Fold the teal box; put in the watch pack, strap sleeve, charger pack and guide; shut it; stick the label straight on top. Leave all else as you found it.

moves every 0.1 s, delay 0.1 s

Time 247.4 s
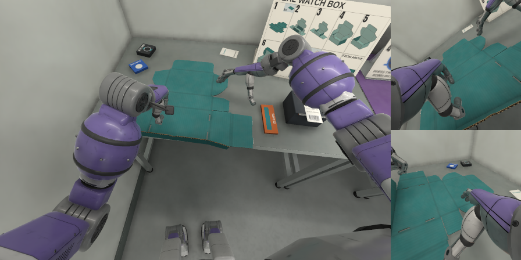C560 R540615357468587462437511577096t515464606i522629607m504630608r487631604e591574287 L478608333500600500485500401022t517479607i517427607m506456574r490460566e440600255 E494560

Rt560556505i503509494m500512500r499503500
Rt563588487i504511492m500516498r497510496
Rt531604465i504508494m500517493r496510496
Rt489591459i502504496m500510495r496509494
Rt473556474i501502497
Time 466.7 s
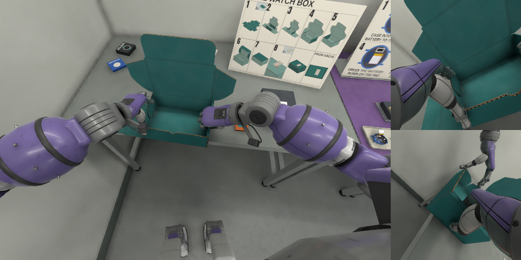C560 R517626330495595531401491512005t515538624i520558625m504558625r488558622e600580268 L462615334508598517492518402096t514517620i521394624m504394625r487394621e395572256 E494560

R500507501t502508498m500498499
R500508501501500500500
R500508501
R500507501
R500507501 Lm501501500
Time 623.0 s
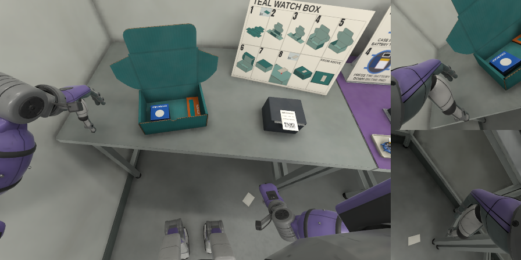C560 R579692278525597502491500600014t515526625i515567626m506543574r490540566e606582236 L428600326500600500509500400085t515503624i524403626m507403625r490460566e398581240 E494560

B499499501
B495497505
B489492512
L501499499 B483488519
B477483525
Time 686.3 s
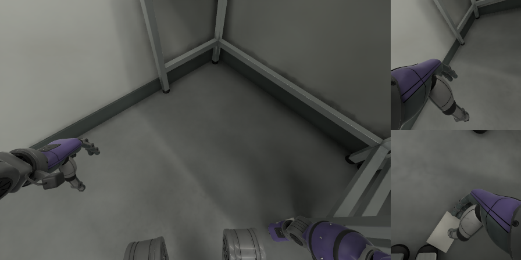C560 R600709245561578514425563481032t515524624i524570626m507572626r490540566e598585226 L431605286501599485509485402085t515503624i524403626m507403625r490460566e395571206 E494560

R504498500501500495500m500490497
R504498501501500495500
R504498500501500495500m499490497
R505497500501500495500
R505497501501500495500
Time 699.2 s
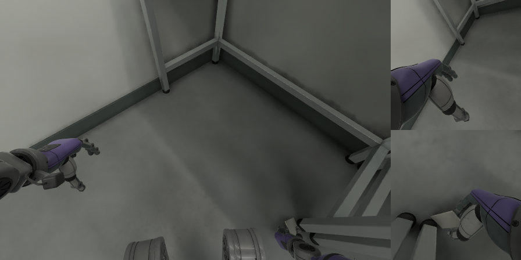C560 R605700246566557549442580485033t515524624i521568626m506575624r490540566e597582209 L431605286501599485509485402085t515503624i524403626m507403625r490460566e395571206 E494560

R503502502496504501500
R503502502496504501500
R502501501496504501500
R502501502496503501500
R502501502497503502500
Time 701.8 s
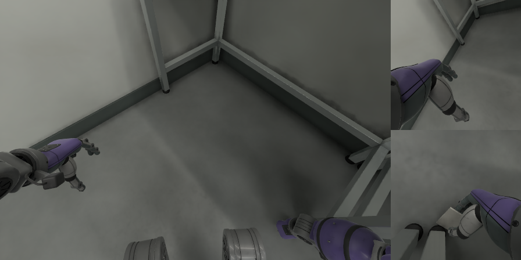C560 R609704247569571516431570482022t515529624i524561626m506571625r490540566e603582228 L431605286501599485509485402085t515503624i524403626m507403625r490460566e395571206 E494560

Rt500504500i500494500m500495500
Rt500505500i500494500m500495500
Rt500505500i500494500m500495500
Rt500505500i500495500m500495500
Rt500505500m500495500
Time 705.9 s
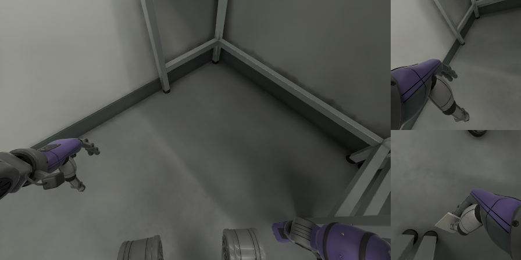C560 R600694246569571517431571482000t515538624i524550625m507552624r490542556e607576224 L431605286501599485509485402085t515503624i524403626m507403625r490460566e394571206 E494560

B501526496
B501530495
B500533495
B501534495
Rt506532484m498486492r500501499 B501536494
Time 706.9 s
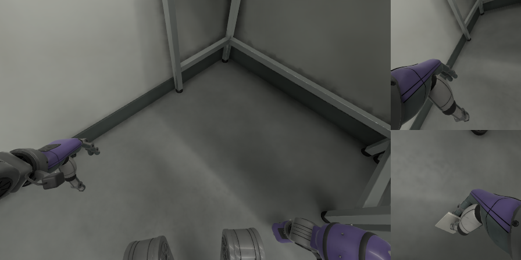C560 R600694246569571517432571482000t515538624i524550626m505552624r490543556e606577224 L431605286501599485509485402085t515503624i524403626m507403625r490460566e394571206 E494560

B500525496
B500520497
B501515497
B500510498
hold
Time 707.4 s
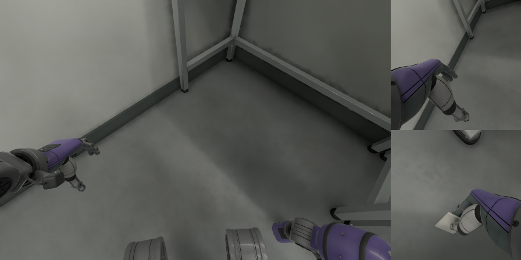C560 R600694246569571517431571482000t515538624i524550626m505552624r490543556e607577224 L431605286501599485509485402085t515503624i524403626m507403625r490460566e395571206 E494560

hold
hold
hold
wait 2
R500498500 L500498500
R500495500e501495499 L500495500e499495501
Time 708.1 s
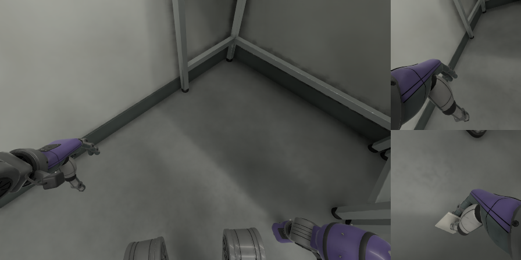C560 R600694246569571517431571482000t515538624i524550626m505552624r490543556e608576224 L431605286501599485509485402085t515503624i524403626m507403625r490460566e395571206 E494560

R500491499e502492498 L500492500e498491502
R500488499e502489497 L499490500e498490501
R500485500e503487497 L499487500e499488500
R500481500e503483497 L500481500e498484502
R500478501i494481490e503480497 L500476500e496480504
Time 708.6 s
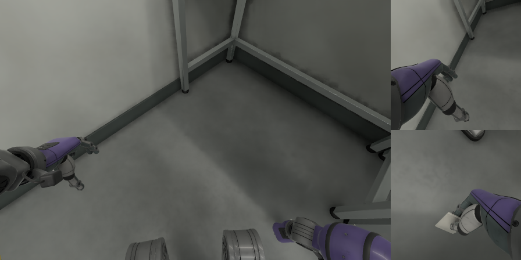C560 R600692246569571517431571482000t515538624i524550626m505552624r490543556e609574223 L431604287501599485509485401085t515503624i524403626m507403625r490460566e394569207 E494560

R500475501e504478497 L501473500e496479504
R500472501e505476497 L500470500e497478504
R500474501e503476497 L500472499e498478502
R500476501e501478497 L500475500e499478500
R500479500e499479497 L500479500e501479499
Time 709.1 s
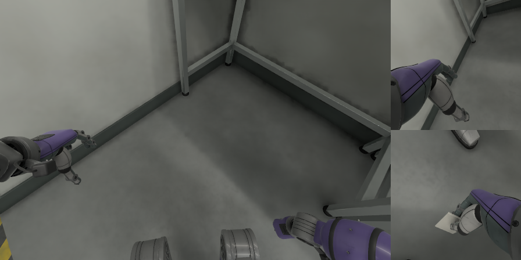C560 R600689249568571517431571482000t514538624i524550625m505552624r490543556e611573225 L431600289501599485509485401085t515503624i524403626m507403625r490460566e393569212 E494560

R500478501501500500500e500479497 L500478500501500500500e501479499
R500479501e500480497 L501479500e501480499
R500480500e499481497 L500479500e501480499
R499482500e497482498 L500481500e502481499
R500479501e498480498 L500479500e502479499
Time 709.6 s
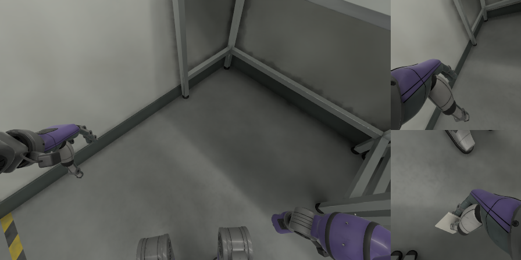C560 R599690253568571518431571483000t514538624i524550625m505552624r490543556e610575227 L431600293501599486509486401085t515503624i524403626m507403625r490460566e393570215 E494560

R500479501e498480497 L500479501e502479499
R500478500e498479497 L500478501e501478499
R500479500e498479497 L500479500e502478499
R500480500e498480498 L500480500e502479498
R500481500e498481498 L500481500e502480498
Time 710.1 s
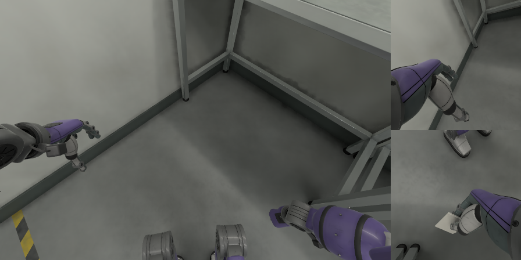C560 R599691258569571518431571483000t514538624i524550625m505552624r490543556e609577230 L430602298501599486509486401085t515503624i524403626m507403625r490460566e393571219 E494560

R500481500e498481498 L500481500e502480499
R500480500e498480497 L500480500e502479499
R500478500e499479497 L500479500e502479499
R500478500e499479498 L500478500e502479499
R500480500e498480498 L500480500e502480499
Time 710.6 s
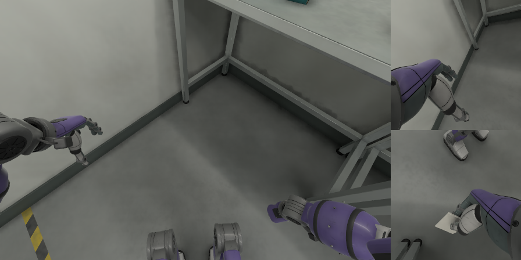C560 R599693263569571518432571483000t514538624i524550625m505552624r490543556e607578233 L430604302501599486509486401085t515503624i524403626m507403625r490460566e394572223 E494560

R499479500e499480498 L500479500e501479500
R500479499e500480498 L500479500e501480500
R500480500e499481498 L500480500e501480500
R501481500e498482499 L500481500e501481499
R500480500e499481499 L500480500e501481500
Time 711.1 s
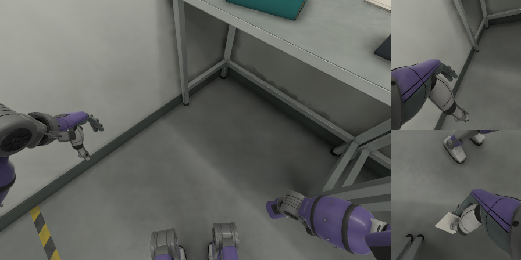C560 R598694266569571518431571483000t514538624i524550625m505552624r490543556e607580235 L430604305501599486509486401085t515503624i524403626m507403625r490460566e394574225 E494560

R500480500e500481499 L500480500e501481500
R500480500e500481499 L500480500e501481501
R500480500e500481499 L500480500e501481501
R500479500e500480498 L500479501e501481501
R500480500e500481498 L500480500e501481500
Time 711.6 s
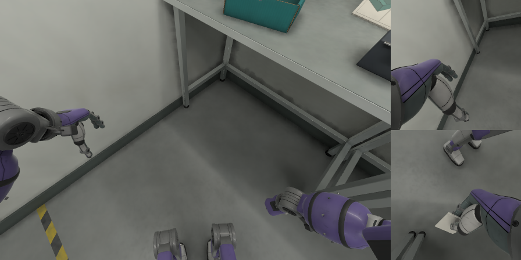C560 R598694269569571518431571483000t514538624i524550625m505552624r490543556e606579237 L429604308501599486509486401085t515503624i524403626m507403625r490460566e395573229 E494560

R500481500e500482499 L500481500e501481500
R500480500e500481499 L500480500e500481500
R500479500t507532484i494480490m500487493e500480499 L500480500e501481501
R500479500e500480499 L500479500e501480501
R500479500e500480499 L500479500e500480501
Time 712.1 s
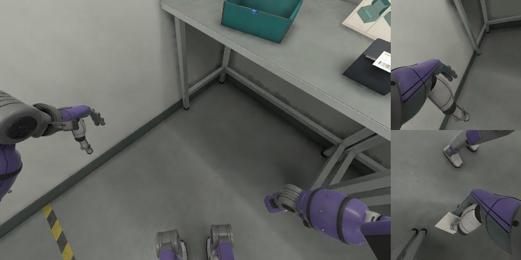C560 R598694271568571518431571483000t514538624i524550626m502552624r490543556e606579239 L429604311501599486509486401085t515503624i524403626m507403625r490460566e395574231 E494560

R500480500i494479489m504487492e500481499 L500480500e500480501
R500480500e500480499 L500480500e501480500
R500483499499500500500e498482499 L500483500e502481499
R500485499e496484499 L500485500e502481498
R500489499e496487499 L500489499499500500500e502486498
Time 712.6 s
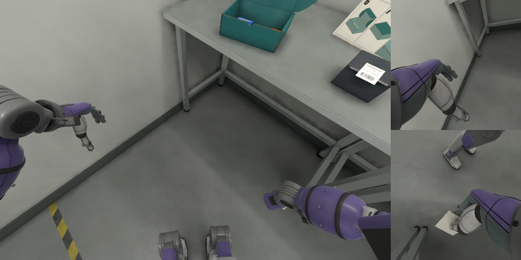C560 R598694273568571518431571483000t515538624i523550626m503551624r490543556e605580241 L429605313501599486509486401085t515503624i524403626m507403625r490460566e395574233 E494560

R500492499 L500493499
R500496498t505532484m502487493e500496498 L500497500e500496500
L500498500
hold
Ri494479489m499489494
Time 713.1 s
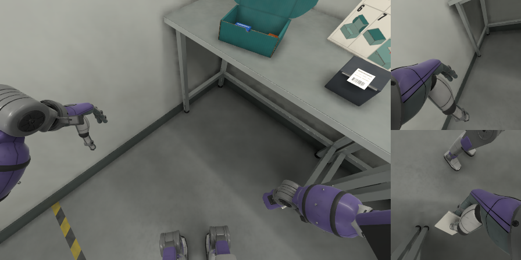C560 R598696274568571517431571482000t515538624i524550626m506552624r490543556e605582241 L429607314501599485509485401085t515503624i524403626m507403625r490460566e395576234 E494560

hold
hold
R500498501 L500498500
R500493502e500494500 L500492501e500493500
R500485503e499486499 L500483501501500500500e501485500
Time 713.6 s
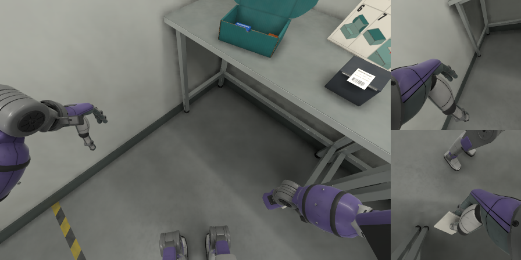C560 R598695274568571517431571482000t515538624i524550625m508552624r490543556e605581241 L429606314501599485509485402085t515503624i524403626m507403625r490460566e395575234 E494560

R500478504501500500500e499480498 L499476501e501479500
R499473503e502476497 L500472501e501477501
R500473503e501476498 L500473501500500500500e501476501
R500475502e499477498 L500474501501500500500e501476499
R499479501501500500500e497479498 L500478500e502477498
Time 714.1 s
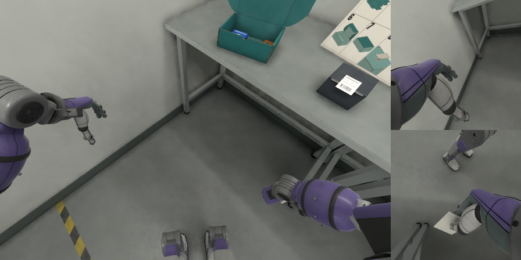C560 R597694279568571518431571483000t515538624i524550625m508552624r490543556e605582244 L429604318501599486509486401085t515503624i524403626m507403625r490460566e395576238 E494560

R499478501e497479498 L500478500e503477498
R500480500e496480497 L500480500e504478498
R500480499e495480496 L500480500e504478497
R501481498499500500500e494481496 L500482499e505478496
R501487495498500500500e490484496 L500490498499500500500e506480495
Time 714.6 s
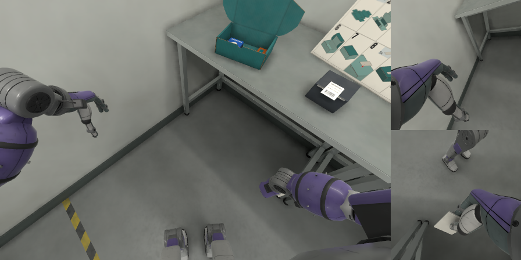C560 R597696286568570519431571484000t515538624i524550625m508552624r490543556e602584249 L428606325501599487509487401085t515503624i524403626m507403625r490460566e396577243 E494560

R501496492498500500500 L500500498498500500500
R500500495 L500502499
L501503499
hold
Ri494480490m497488493
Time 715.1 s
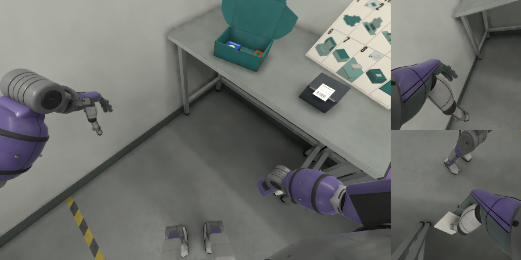C560 R596699288568571517431571482000t515538624i524550625m508552624r490543556e599586252 L428611328501599485508485402085t515503624i524403626m507403625r490460566e397578246 E494560

R500498502500501500500
R497488506500504503500 L501495501501503501500
R494476512500508507500t506532484m500487492 L503492502503506502500
R494471515499511509500 L505491503504507502500
R493470515499511509500 L506491503504508502500
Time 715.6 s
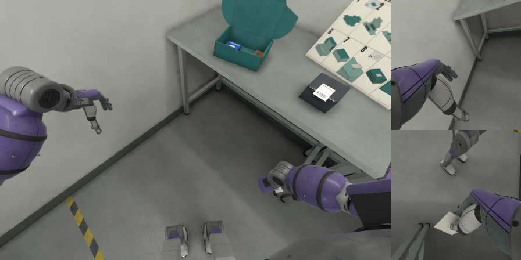C560 R595694290566574513427567487000t514538624i524550626m504552624r490543556e603583252 L428609329499599487504487401085t515503624i524403626m507403625r490460566e397578246 E494560

R493470515499511509500 L506491502504508502500
R493470515500511509500 L505491502504508502500
R492469516500511509500 L505491502504508501500
R492468516499511510500 L505491503504508502500
R493469515499511510500i494480489m502486492 L505492503504508502500
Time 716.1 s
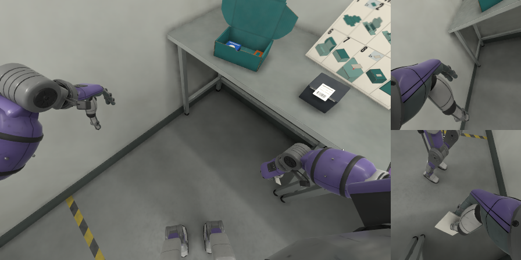C560 R591678297554584500416554503000t514538624i524550626m503552624r490543556e611574254 L431604331494600495490494401085t515503624i524403626m507403625r490460566e395576246 E494560

R493470514500512509500 L505492503504508502500
R488471514501512509500 L505492502504508502500
R483474513502512508500m499488493 L505492502504508502500
R480474513504512507500 L505492502504508502500
R479473513504512507500 L505492503504508502500
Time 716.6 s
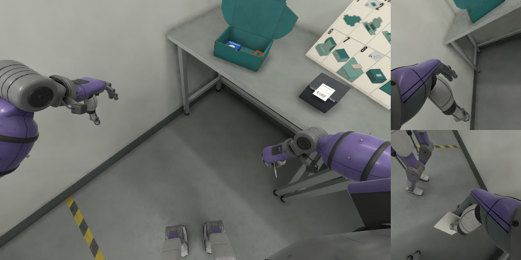C560 R584663305538592491410539522000t515538624i523550625m508552624r490543556e617566254 L434600332490599504475501403085t515503624i524403626m507403625r490460566e394574247 E494560

R480473514504512508500m496489494 L505492503504508502500
R481474513504512508500 L505491503504508501500
R481474512504512508500 L505491502504508502500
R480474512504512508500m501486492 L504492502504508502500
R480474513504512507500 L504493502504508502500
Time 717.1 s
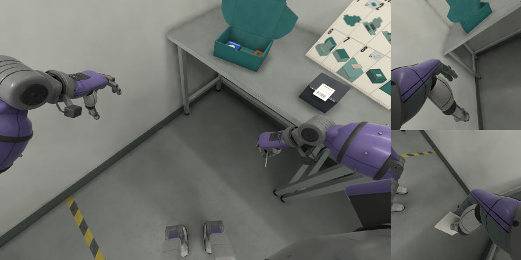C560 R573649312523597492414524545000t514538624i523550625m503552624r490543556e619561253 L436595334487598513461507408085t515503624i524403626m507403625r490460566e393572247 E494560

R480474514504512507500 L504492503504508502500
R480473513504512508500 L505492503504508502500
R480472512504512508500 L505492503504508502500
R480473512504512508500 L504491502504508502500
R480475513504512507500 L504492502504508502500
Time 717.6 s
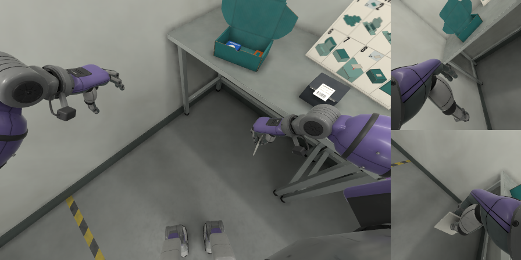C560 R561634319508600496424508565000t514538624i523550625m504552624r490543556e621559252 L439591336486597522447512416085t515503624i524403626m507403625r490460566e391570247 E494560

R476476512505512505500 L505492503504508502500
R470477510506512504500 L506492503503508502500
R466478509506512503500 L505491502504508501500
R465477510506513502500 L504491502504508501500
R464476510507513502500 L503492502504508502500
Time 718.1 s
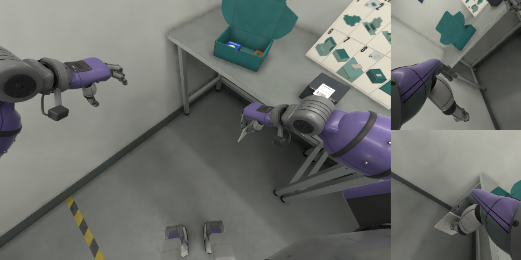C560 R547622325498600505440495580000t514538624i523550625m504552624r490543556e616568252 L441587337487594531435515426085t515503624i524403626m507403625r490460566e390568248 E494560

R465477508507512502500 L504492503504508502500
R465477507507512503500 L504492502504508502500
R465477508506513503500 L505492502504508502500
R465477509506513502500 L505493502504508502500
R465478509506512502500 L505493503504508502500
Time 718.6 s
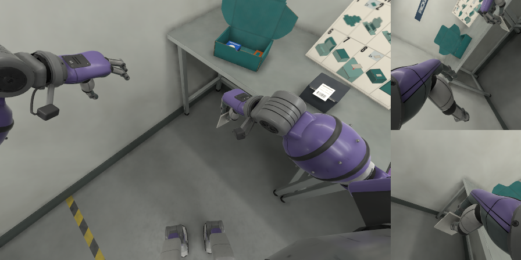C560 R526608331496598518464481591000t514538624i523550625m504552624r490543556e592590260 L444582339489591541423518439085t515503624i524403626m507403625r490460566e389566249 E494560

R466478509506512502500 L504492503503508502500
R466478509506513502500 L504492503504508502500
R465478509507513502500 L504492503504508502500
R465478509507512502500 L504492503504509502500
R466478509506512502500 L504493502504508502500
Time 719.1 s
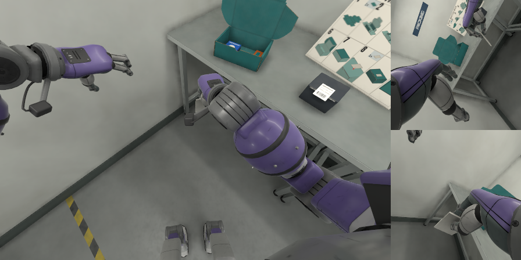C560 R507596337498595531487469594000t514538624i523550625m504552624r490543556e565597270 L447577341492587549414518453085t515503624i524403626m507403625r490460566e389564252 E494560

R467479508506512502500 L504493502504508502500
R477485505504508501500 L503495502
R491494502502503501500 L501498501501502500500
hold
hold
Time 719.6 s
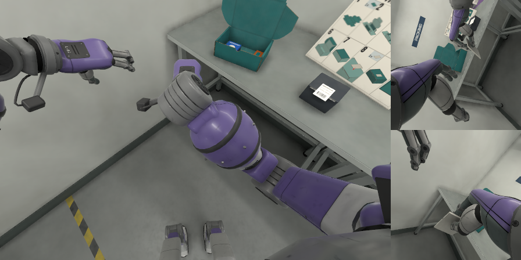C560 R496588340501593537501463593000t514538624i523550625m504552624r490543556e551597274 L448575342495585553409518462085t515503624i524403626m507403625r490460566e389563252 E494560

hold
hold
B501500499
B506502494
B515504487
